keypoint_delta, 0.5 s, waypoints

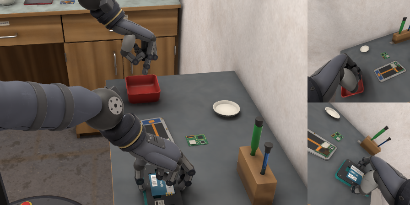R 12 589 587, 0 100 -5, 99 0 13, 64, tips 16 9 124, 24 87 125, 6 87 125, -10 43 56, -22 41 51. L -28 497 893, 9 94 -33, -97 0 -26, 0, tips 21 -44 80, 17 -48 125, 6 -44 74, -10 -40 66, -22 -39 59. Base. Camera 1489, 0 56 83, 100 1 0

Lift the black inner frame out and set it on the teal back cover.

R500501500490500499510500501t500494500i500505500m500505500r500499500l501499501 L500500500t500500500i500500500m500500500r500500500l500500500 B500500500
